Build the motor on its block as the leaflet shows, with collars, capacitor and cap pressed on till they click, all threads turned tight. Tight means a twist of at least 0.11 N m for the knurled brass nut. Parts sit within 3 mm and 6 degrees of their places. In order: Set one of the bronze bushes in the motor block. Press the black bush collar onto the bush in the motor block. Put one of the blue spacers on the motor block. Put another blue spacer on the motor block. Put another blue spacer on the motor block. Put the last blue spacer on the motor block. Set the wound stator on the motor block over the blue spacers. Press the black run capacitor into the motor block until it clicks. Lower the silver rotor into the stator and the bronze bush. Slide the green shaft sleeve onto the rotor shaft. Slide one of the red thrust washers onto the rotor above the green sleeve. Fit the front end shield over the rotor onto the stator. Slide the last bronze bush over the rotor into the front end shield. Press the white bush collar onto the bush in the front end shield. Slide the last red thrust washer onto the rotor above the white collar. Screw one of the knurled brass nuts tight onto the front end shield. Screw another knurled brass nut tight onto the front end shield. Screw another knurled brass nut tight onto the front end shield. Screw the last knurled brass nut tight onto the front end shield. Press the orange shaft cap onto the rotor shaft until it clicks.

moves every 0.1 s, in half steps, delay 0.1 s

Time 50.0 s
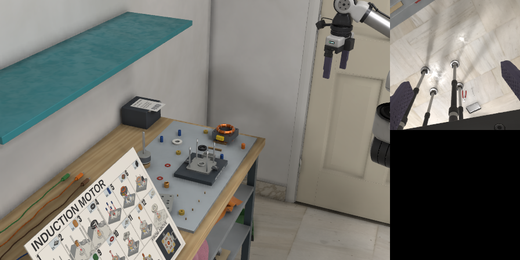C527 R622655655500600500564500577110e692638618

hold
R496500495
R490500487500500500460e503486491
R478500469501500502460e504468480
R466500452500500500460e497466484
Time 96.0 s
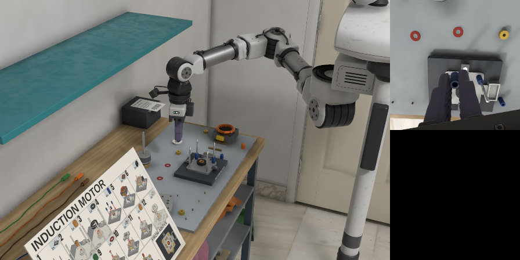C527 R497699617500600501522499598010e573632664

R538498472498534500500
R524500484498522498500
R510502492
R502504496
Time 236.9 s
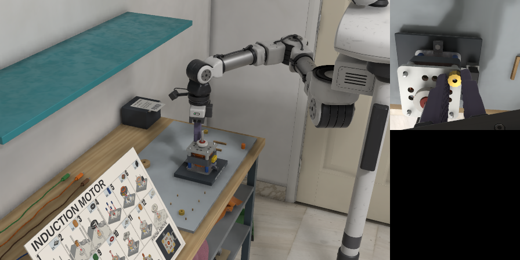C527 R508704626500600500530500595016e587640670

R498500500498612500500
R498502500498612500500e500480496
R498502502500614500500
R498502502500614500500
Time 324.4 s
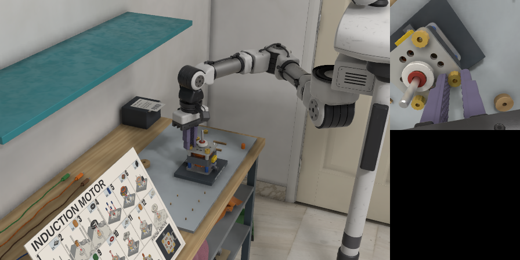C527 R502704613500600500414500449016e574648667

R500500498498622498500
R500500498498620498500e500482498
R500500498500620498500
R498500498500620500500
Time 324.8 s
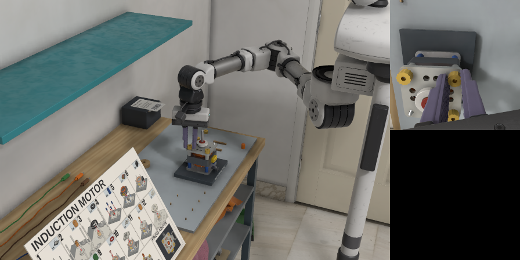C527 R502704613500600500406500534016e574644667

R498500498498620500500e500486498
R498502498498622500500
R498502498498622500500e502480498
R498502498498620500500
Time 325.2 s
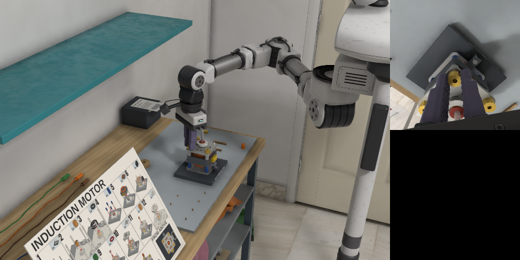C527 R502704612500600500467500595016e574641667

R498502498498620500500
R498502498498622498500e498482496
R498502500498622498500
R498502500500620500500
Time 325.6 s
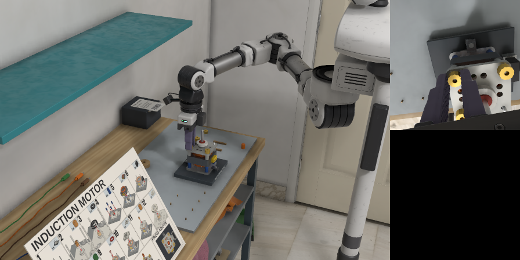C527 R502704612500600500562500579016e574637666

R498502500500620500500e502476496
R498502500500620500500
R498502500500622500500
R498502500500622500500e500476494
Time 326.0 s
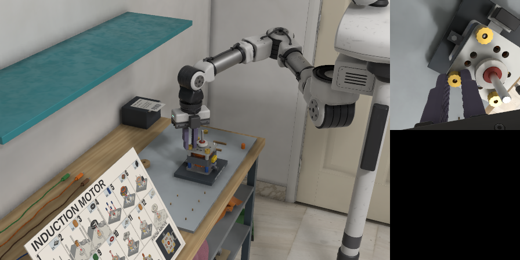C527 R502704612500600500599500513016e574633665

R500502500500620500500
R500502500500612500510e500474492
R500502500500572500505
hold
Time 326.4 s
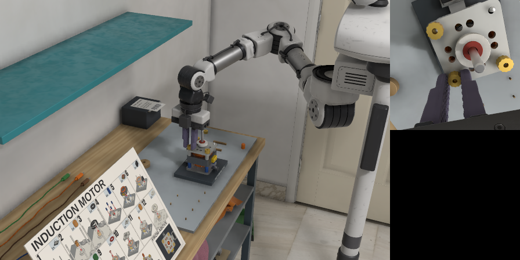C527 R502704612500600500581500441016e574628664

R500502500498504500500
hold
R500500500500500500500
hold
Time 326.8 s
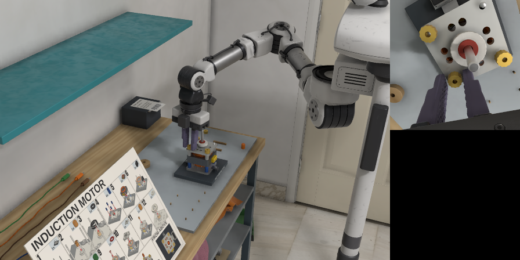C527 R502704612500600500581500441021e575628664

hold
hold
R500500500500452500500
R498498500500406500500e496520504
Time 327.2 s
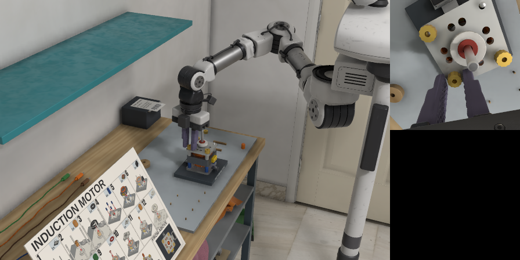C527 R502704612500600500588500452021e574629664

R498500500500386500500
R498500500502384502500e498520504
R500500500500384502500
R500500500500384500500e498520504
